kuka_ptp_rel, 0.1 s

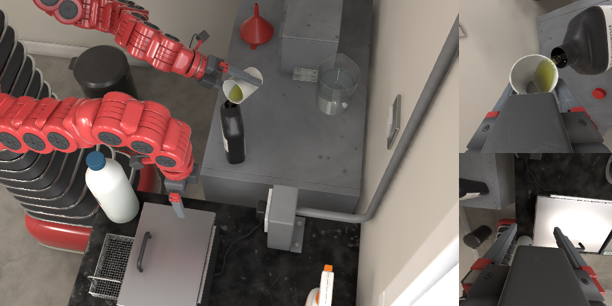R joints 71 35 -33 5 14 -38 -1, 622 -357 269, 0 0 -100, 0 -100 0, 80. L joints -51 10 30 26 15 -32 -46, 712 -30 245, 84 8 -54, -55 6 -83, 63. Torso joints 815. Camera 855 -813 1351, -13 47 -88, 98 18 -5

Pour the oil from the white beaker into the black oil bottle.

L: PTP_REL {A1 -0.35, A2 -0.07, A3 0.15, A4 -0.02, A5 -0.26, A6 0.01, A7 -0.02}
L: GRIP(60.1)
